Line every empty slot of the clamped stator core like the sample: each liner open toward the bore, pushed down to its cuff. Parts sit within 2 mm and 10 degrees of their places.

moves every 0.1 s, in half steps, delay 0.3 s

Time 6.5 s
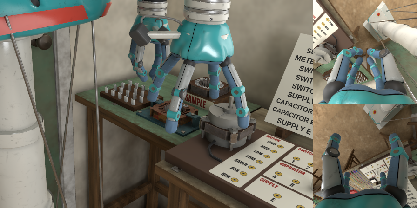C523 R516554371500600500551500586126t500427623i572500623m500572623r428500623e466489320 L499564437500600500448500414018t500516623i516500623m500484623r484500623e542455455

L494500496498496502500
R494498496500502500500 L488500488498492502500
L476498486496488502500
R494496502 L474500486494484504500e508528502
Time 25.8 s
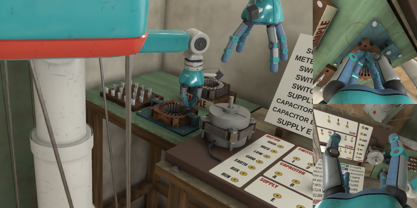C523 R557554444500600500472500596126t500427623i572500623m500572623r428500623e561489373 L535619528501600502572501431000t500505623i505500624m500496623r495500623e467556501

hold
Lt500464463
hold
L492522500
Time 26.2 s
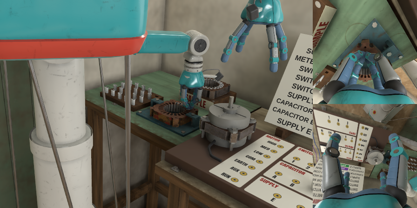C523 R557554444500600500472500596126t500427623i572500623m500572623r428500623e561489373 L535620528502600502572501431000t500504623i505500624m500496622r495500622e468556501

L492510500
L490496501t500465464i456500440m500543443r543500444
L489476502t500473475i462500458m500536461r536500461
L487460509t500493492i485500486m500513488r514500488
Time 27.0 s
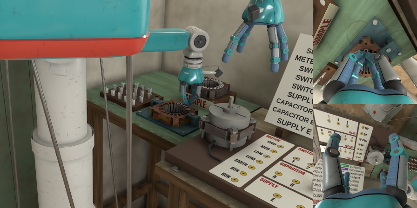C523 R558554444500600500472500596126t500427623i572500623m500572623r428500623e561489373 L533616529500600502572501431000t500505622i506500624m500495623r494500622e466557501

L417498608512500510500i503500500
L419500607509500510500
L428506596509500510500
L440510582510500508500
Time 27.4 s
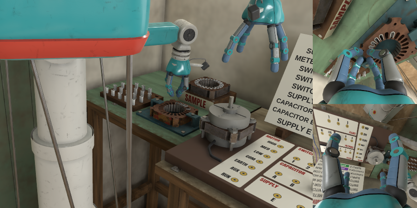C523 R558554444500600500472500596126t500427623i572500623m500572623r428500623e561489373 L521615546494600508572509431017t500515623i515500623m500485623r485500623e459556510

L458510555507500505500
L476504527
L491500508501500501500
hold
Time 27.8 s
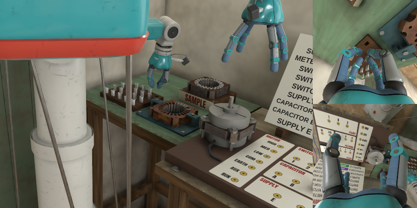C523 R558554444500600500472500596126t500427623i572500623m500572623r428500623e561489373 L505616567487598515571519432018t500516623i516500623m500484624r484500623e453554519

hold
hold
hold
hold
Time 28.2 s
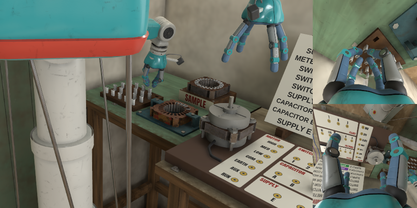C523 R558554444500600500472500596126t500427623i572500623m500572623r428500623e561489373 L502617571486598516570521432018t500516623i516500623m500484624r484500623e452553521

hold
L499516501
L499532501
L499530501
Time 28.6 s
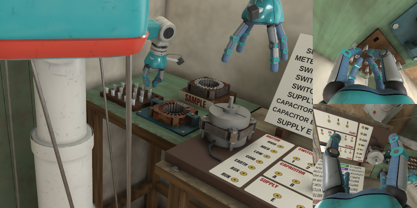C523 R558554444500600500472500596126t500427623i572500623m500572623r428500623e561489373 L502617571486598516570521432018t500516623i516500623m500484624r484500623e452553521

L499520501t500495500i496500500m500505500r504500500
L499508499i495500500m500506500
L499500499t500494500r505500500
Li495500500m500505499r505500500
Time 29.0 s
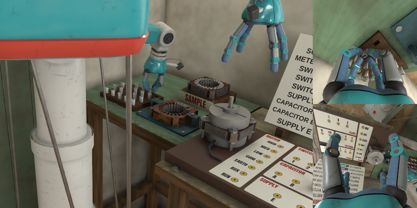C523 R558554444500600500472500596126t500427623i572500623m500572623r428500623e561489373 L502623571486598516570521432018t500516623i516500623m500484624r484500623e454553520

Lt500500499i495500500m500501499r505500500
Li495500500r500500499
Li495500500r500500499
Li495500500
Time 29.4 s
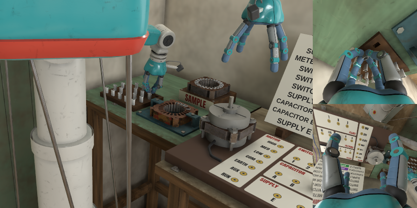C523 R558554444500600500472500596126t500427623i572500623m500572623r428500623e561489373 L503624571486598516570521432011t500512624i512500623m500488624r488500623e454553520

Lt500499499i498500499m500503499r502500499
Lt500496498i495500497m500507497r507500497
hold
L499494499i496500497
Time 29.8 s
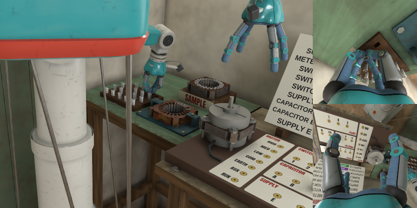C523 R558554444500600500472500596126t500427623i572500623m500572623r428500623e561489373 L502624571486598516570521432012t500513623i507500624m500488624r488500623e454553520

L499488499r505500498
L499472499
L500456500
L503448494499498499500e487498506
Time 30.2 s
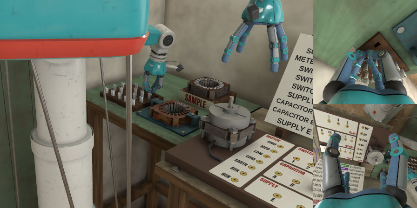C523 R558554444500600500472500596126t500427623i572500623m500572623r428500623e561489373 L502623571486598516570521432010t500512623i507500623m500489623r489500623e454553520

L511450482499494499500
L530468456499486499500
L548488429497476497500
L565496405497470494500
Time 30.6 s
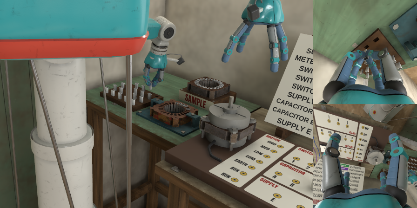C523 R558554444500600500472500596126t500427623i572500623m500572623r428500623e561489373 L503614570486598516571521433010t500512623i507500623m500489623r489500623e451553521

L574498391497464494500
L577496386496462496500
L574496389497464497500e556502440
L567498401497468497500e549496447
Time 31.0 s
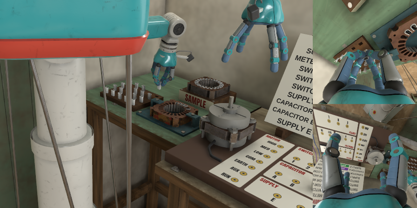C523 R558554444500600500472500596126t500427623i572500623m500572623r428500623e561489373 L512612557487598512581518444010t500512623i507500623m500489623r489500623e457555513

L556500416497472497500e543494455
L538502444499482499500e530494467
L517506471499490499500e515496484
L505508490
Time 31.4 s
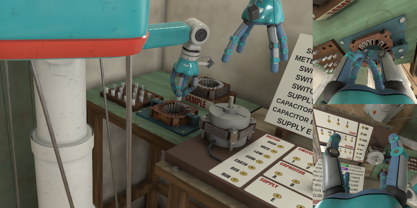C523 R558554444500600500472500596126t500427623i572500623m500572623r428500623e561489373 L529612533487599507594514468010t500512623i507500623m500489623r489500623e469556500

L500508497
L497504500
L497500500i497501498m499505497r506501497
hold
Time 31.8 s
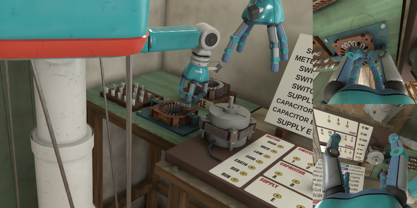C523 R558554444500600500472500596126t500427623i572500623m500572623r428500623e561489373 L534614525488599504596513477010t500512623i507500623m500489623r489500623e474555496

hold
hold
hold
hold
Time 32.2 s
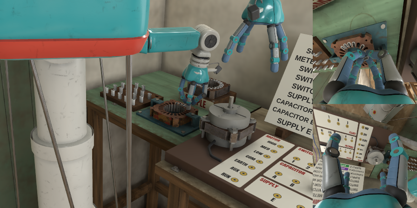C523 R558554444500600500472500596126t500427623i572500623m500572623r428500623e561489373 L534614525488599504596513477010t500512623i507500622m500489623r489500623e473555496

L497502503492490494500t500493497i492501496m499510495r510501495
L496506504484480488500t500488494i485501491m499517490r517501490
L497508503486484491500t500485491i480501487m499522486r521501486
L497510500t500486492i481501488m499521487r521501486
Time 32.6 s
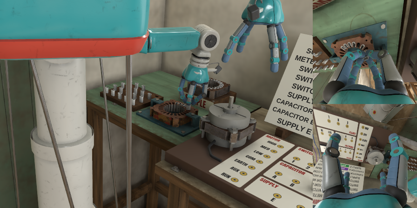C523 R558554444500600500472500596126t500427623i572500623m500572623r428500623e561489373 L534615525489599503597512477010t500512623i507500622m500489623r489500623e473555496

L497514500i482501488m499521487r521501486
L494516500t500486492i482501488m499521487r521501486
L493520498t500485490i480501486m499523485r523501484
L493526498t500483489i478501484m499525483r525501482
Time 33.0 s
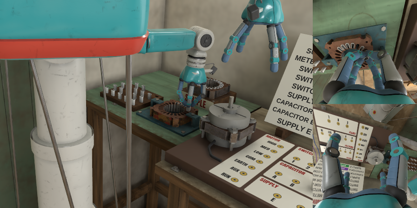C523 R558554444500600500472500596126t500427623i572500623m500572623r428500623e561489373 L534617526494600495599506485008t500511622i505500622m500490622r490500622e473555496

L494522497t500481488i476501481m499527480r527501480
Lt500481488i474500479m500528479
hold
hold
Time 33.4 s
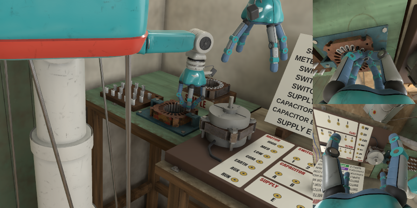C523 R557554444500600500472500596126t500427623i572500623m500572623r428500623e561489373 L534619526494600495599505485007t500510622i505500621m500490622r491500622e473555496

hold
hold
hold
L496506498t500490494i486500491m500516491r515500491
L499498499t500501500i499500500m500501500r501500500
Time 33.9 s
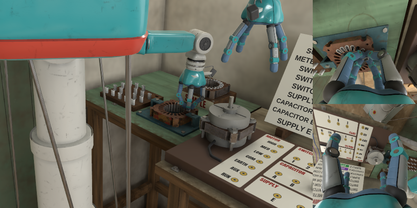C523 R557554444500600500472500596126t500427623i572500623m500572623r428500623e561489373 L534619526494600495599505485007t500510622i505500621m500490622r491500622e473555496

L500496500t500501500i501500500m500499500r499500500
L500494500500502500500t500502500i502500500m500497500r498500500
L500480497503504497500t500502499i502500499m500498499r498500499
L499468496506508495500
